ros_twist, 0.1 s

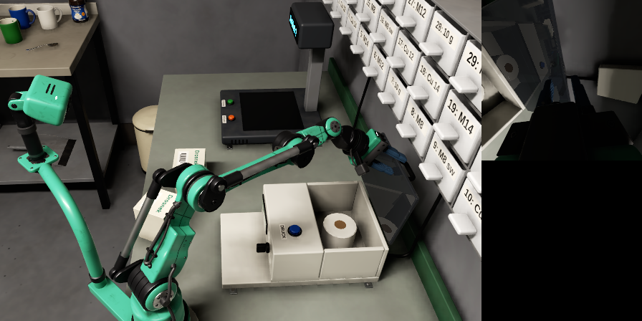R 509 -183 266, 60 -61 -52, 37 -37 85, 29. Camera -227 -406 847, 58 51 -64, 67 -74 0

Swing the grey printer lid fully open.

twist: {linear: {x: -0.047, y: 0.048, z: 0.012}, angular: {x: -0.02, y: -0.02, z: 0.01}}
gripper: {position: 0.028}
